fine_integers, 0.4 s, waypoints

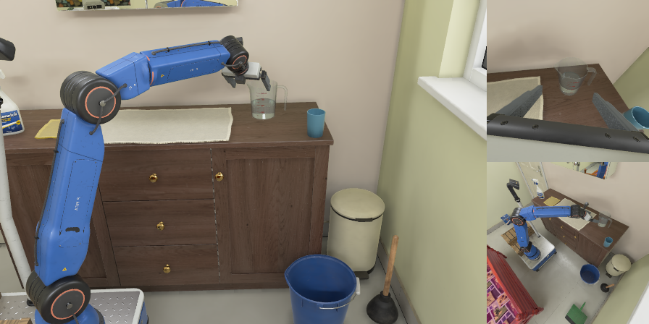R 863 592 980, 25 73 -64, 94 -33 -2, 128. Camera 806 -979 1492, 1 88 -47, 100 -3 -3
86261,59164,97962,-20191,-14160,-9294,12800

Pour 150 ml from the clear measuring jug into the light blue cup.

86600,60440,93885,-20114,-14171,-9418,12800
